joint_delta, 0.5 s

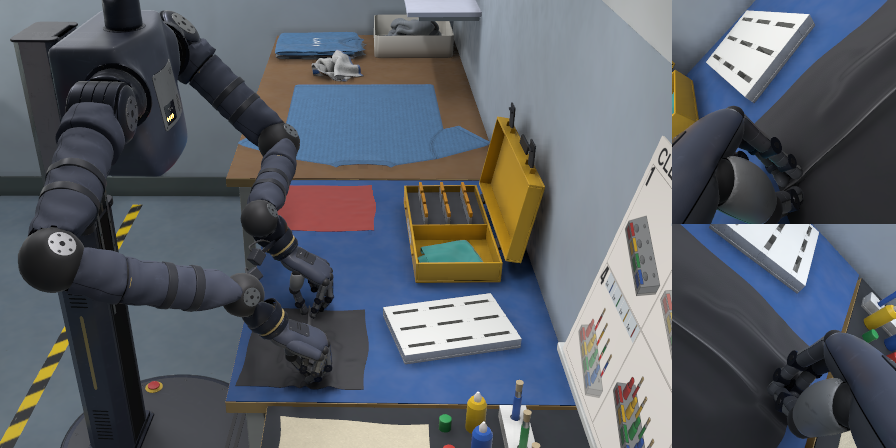R joints -1 73 -34 109 36 -32 37, 431 -372 14, 0 0 -100, 98 19 0, 0, tips 17 51 119, 24 55 124, 5 47 120, -10 43 56, -22 42 51. L joints 48 -7 -93 83 11 -86 89, 418 -167 15, 0 0 -100, -100 9 0, 5, tips 14 -28 124, 23 -47 125, 6 -48 124, -10 -40 66, -21 -39 59. Torso joints 734. Base. Camera 583 -1496 946, -8 87 -48, 100 8 -1

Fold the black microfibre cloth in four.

R499501501501499501501500t498491506i499498501m502503506r500497510l501497509 L499499500500500497500495t504466487i495515493m498514492r500500495l501500495 B500500500
